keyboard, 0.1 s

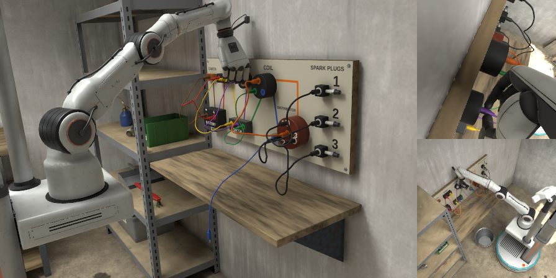R 107 188 1558, -4 85 52, 35 50 -79, 2, tips 19 50 154, 25 82 158, 9 64 89, -14 61 79, -31 59 72. Base. Camera 1315, -2 26 97, 100 7 0

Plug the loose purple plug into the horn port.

> a2 r1 z17 thumb 1 -2 1 index 0 5 -1 ring 0 -2 7 little 0 -1 4
